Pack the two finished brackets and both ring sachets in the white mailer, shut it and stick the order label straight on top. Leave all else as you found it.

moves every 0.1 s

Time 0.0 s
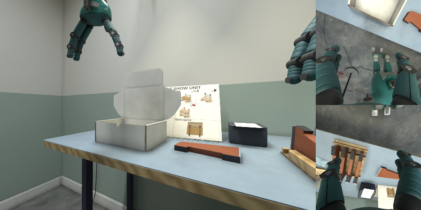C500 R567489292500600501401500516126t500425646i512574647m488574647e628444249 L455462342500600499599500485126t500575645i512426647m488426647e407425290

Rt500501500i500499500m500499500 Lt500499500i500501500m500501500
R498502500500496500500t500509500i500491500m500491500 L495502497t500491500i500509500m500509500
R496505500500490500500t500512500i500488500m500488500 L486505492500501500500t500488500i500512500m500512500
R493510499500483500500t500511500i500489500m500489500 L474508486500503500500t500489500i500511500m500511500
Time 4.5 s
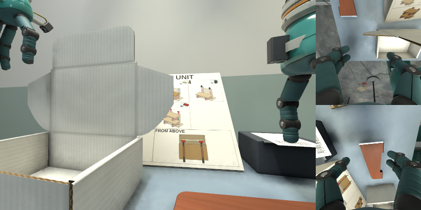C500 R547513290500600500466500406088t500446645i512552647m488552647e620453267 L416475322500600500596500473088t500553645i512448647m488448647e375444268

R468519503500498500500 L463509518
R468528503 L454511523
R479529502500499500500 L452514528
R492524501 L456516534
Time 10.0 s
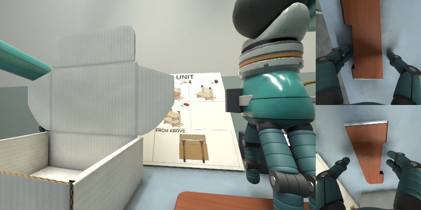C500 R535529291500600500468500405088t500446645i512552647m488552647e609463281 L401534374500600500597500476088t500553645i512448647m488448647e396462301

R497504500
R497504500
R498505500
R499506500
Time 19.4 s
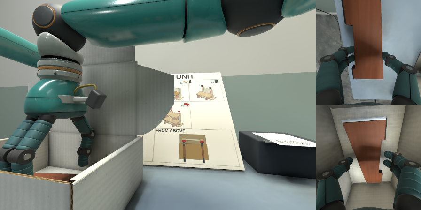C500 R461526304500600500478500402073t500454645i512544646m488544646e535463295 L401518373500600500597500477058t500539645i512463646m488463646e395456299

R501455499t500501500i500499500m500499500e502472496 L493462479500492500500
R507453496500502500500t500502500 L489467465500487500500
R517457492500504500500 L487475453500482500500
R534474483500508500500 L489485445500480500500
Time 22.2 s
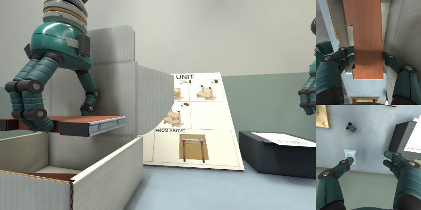C500 R618504336499600499400499504071t500456645i512543646m488544646e625455262 L462506304500600500525500597058t500539645i512463646m488463646e390440287

R548500525501512499500
R542508522501511499500
R537519519501510499500
R527525515501507500500
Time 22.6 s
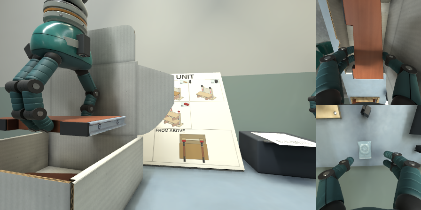C500 R635508344499600499402500519071t500456645i512543646m488544646e618459272 L462506304500600500525500597058t500539645i512463646m488463646e390441287

R513526509
R503520504500501499500
R500510501
hold
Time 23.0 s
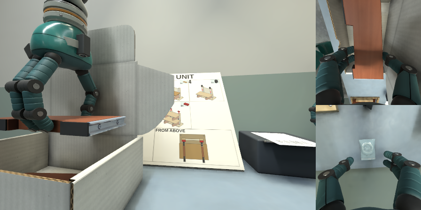C500 R639516346500600499402500522071t500456645i512543646m488544646e615463276 L462506304500600500525500597058t500539645i512463646m488463646e390441287

hold
R500508501 L500511500
R501516501 L500523500
R501521501 L500531500
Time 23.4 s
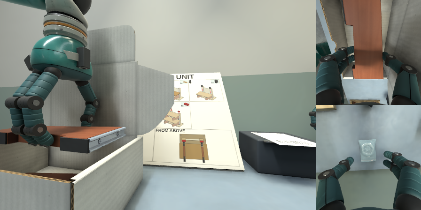C500 R639520346500600499402500522071t500456645i512543646m488544646e616465276 L462511304500600500525500597058t500539645i512463646m488463646e390442289

R501520501 L500533500
R501519501 L499532500e504510508
R501517501 L499528500e504508507
R500510500 L500522500e503506506
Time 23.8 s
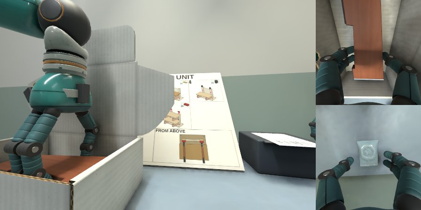C500 R639528347500600499402500522071t500456645i512543646m488544646e616469276 L462525304499600500525500597058t500539645i512463646m488463646e391447292

R500503500 L500515499t500479496i500517497m500517497
L500507499t500493499i500506499m500506499
L500502500t500501500i500499500m500499500
Lt500502500i500498500m500498500
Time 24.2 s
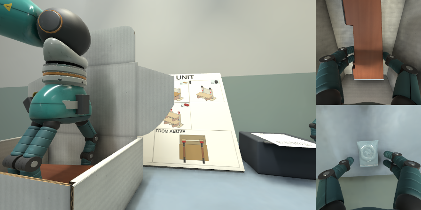C500 R639529347500600500402500522071t500456645i512543646m488544646e616470276 L462529304500600500525500597062t500541645i512462646m488461646e392448293

Lt500503500i500497500m500497500
Lt500504500i500496500m500496500
R500500500 Lt500505500i500494500m500495500
Lt500505500
Li500497500
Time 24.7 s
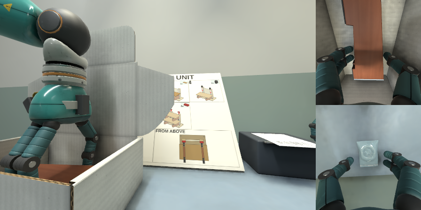C500 R639529347500600500402500522071t500456645i512543646m488544646e616470276 L462529304500600500525500597071t500545645i512456646m488456646e392448293

Lt500503500m500499500
hold
hold
R500501500
R500504500
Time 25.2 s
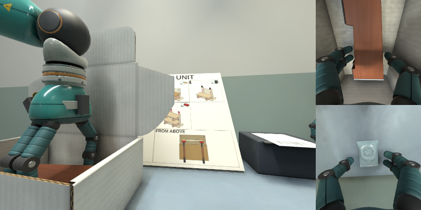C500 R639529347500600500402500522071t500456645i512543646m488544646e616470276 L462529304500600500525500597074t500547645i512456646m488456646e392448293

R500505500
R500505501 Lt500500501
R500505501
R500505500
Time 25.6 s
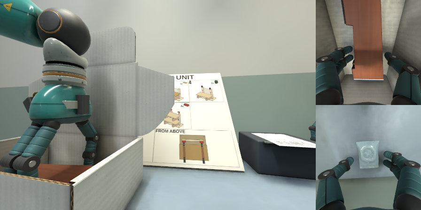C500 R639531347500600499402500522071t500456645i512543646m488544646e616471276 L462529304500600500525500597074t500548646i512456646m488456646e392448293

R500505500 Lt500499500
R500505500 Lt500498499
R500506500
R500506500
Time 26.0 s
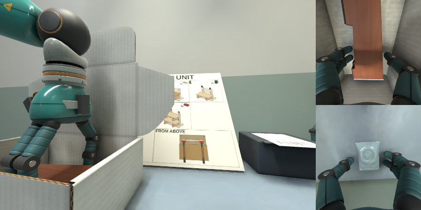C500 R639534347500600500402500522071t500456645i512543646m488544646e616472276 L462529304500600500525500597072t500546646i512456646m488456646e392448293

R500505500
R500504500
R500505500
R500500500
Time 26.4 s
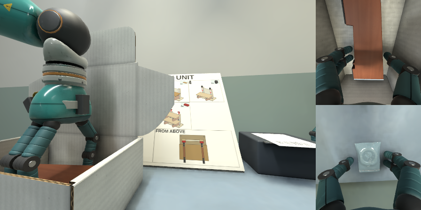C500 R639535347500600500402500522070t500456645i512543646m488544646e616473276 L462529304500600500525500597072t500545645i512456646m488456646e392448293

hold
hold
hold
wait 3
Rt500504500i500496500m500496500
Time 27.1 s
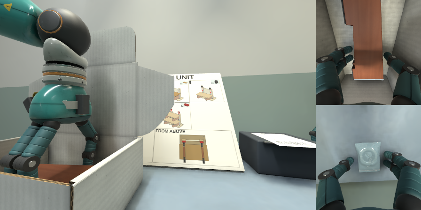C500 R639535347500600500402500522070t500456645i512543646m488544646e616473276 L462529304500600500525500597072t500545645i512456646m488456646e392448293

Rt500512500i500488500m500488500
Rt500512500i500488500m500488500
Rt500512500i500488500m500488500
Rt500512500i500488500m500488500
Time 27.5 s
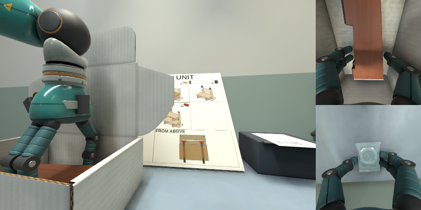C500 R639535347500600500402500522048t500467645i512532646m488532646e616473276 L462529304500600500525500597072t500545645i512456646m488456646e392448293

Rt500512500i500488500m500488500
Rt500502500i500499500m500499500
Rt500507498i500496499m500496499
Rt500510497i500493498m500493498
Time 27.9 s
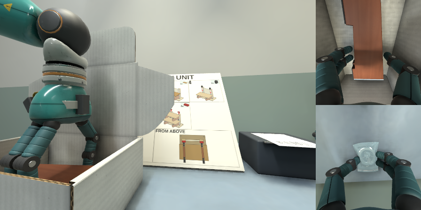C500 R639535347500600500402500522035t500473645i512525646m488525646e616473276 L462529304500600500525500597072t500545645i512456646m488456646e392448293

Rt500511497
hold
Rt500505499i500495499m500495499
Rt500504499
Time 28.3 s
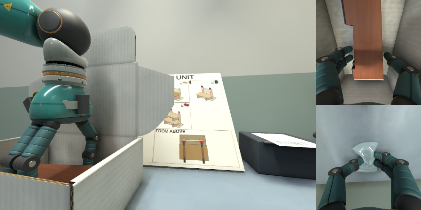C500 R639535347500600500402500522020t500482643i512519645m488519645e616473276 L462529304500600500525500597072t500545645i512456646m488456646e392448293

Rm500496500
R500499500t500504500i500496500m500496500
R500497500
R500493500t500504499m500496499
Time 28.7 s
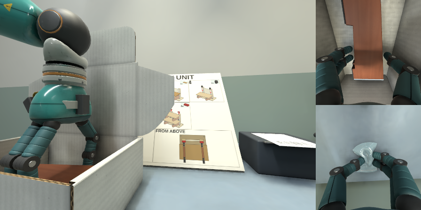C500 R639535347500600500402500522015t500485644i512516645m488516645e616473276 L462529304500600500525500597072t500545645i512456646m488456646e392448293

R500488500t500504499i500496499m500496499
R500485500t500504499i500496499m500496499
R500484500
R500486500t500503500i500497500m500497500
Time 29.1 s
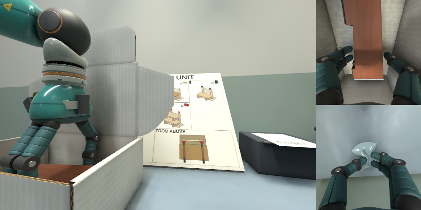C500 R639529347500600500402500522008t500488643i512513645m488513645e616470276 L462529304500600500525500597072t500545645i512456646m488456646e392448293

R500491500i500497500
Rt500503500i500497500m500498500
Rt500503499i500496499m500497499
Rt500503499i500496499
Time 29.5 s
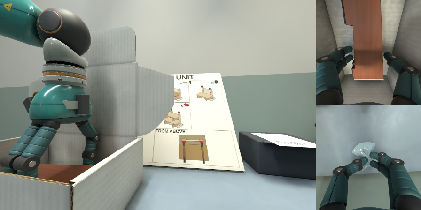C500 R639526347500600500402500522004t500490643i512511645m488510645e616469276 L462529304500600500525500597072t500545645i512456646m488456646e392448293

Rt500503499m500497500
R500500500 L500499500
R500491500i500497499 L500491500
R498478499t500502500m500498500 L500481500
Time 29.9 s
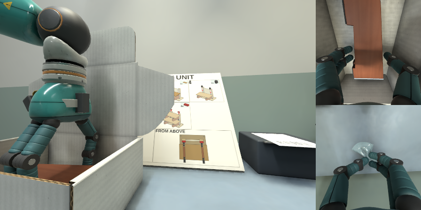C500 R639526347500600499402500522000t500493642i512509645m488508644e616468276 L462529304500600500525500597072t500545645i512456646m488456646e392448293

R489468494 L500469500
R477464488t500502500i500497500 L499461500t500497500i500503500m500503500
R465472483t500502500m500499500e519482474 L493460500501505500500t500489500i500511500m500511500
R457487479m500499500 L485465500503510500500t500488500i500512500m500512500
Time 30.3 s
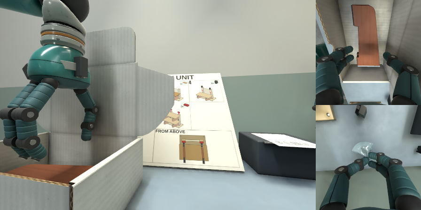C500 R630512342500600500402500522000t500494643i512507645m488506644e621462268 L461513304500600501527499596066t500542645i512459646m488459646e389444288

R451495476t500503499i500497499m500498500 L474473501504516500500t500488500i500512500m500512500
R446498474i500496499 L462483501506523500500t500488500i500512500m500512500
R444497473499500500500t500503499e507492485 L454488502508528500500t500489500i500512500m500511500
R443497473m500498499 L451491502508530501500t500494499i500505499m500505499
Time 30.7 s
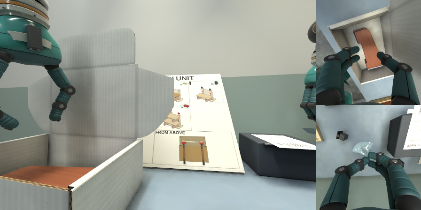C500 R607510331501600501402501522000t500494643i512507645m488505645e627458259 L446504304502599510556491582036t500527645i512473647m488473647e375447270

R444498473t500504499 L452491501508530501500t500498500i500502500m500502500
R444498474 L453490502508530500500t500495499i500504499m500504499e477526443
R444498474i500496499 L453490502508530500500t500487496i500510498m500510498
R444497474m500498499e491493511 L452490502508530501500t500499500i500501500m500501500
